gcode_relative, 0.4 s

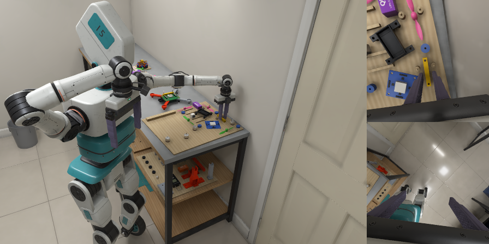R 318 -194 403, 0 0 -100, 0 -100 0, 128. L 398 683 31, 0 0 -100, 59 81 0, 27. Base. Camera 881 -875 1020, -37 75 -54, 89 46 3

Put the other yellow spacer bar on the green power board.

T2 G91 G1 X0.0 Y0.0 Z0.0 A0.0 B0.0 C0.0 S0.0
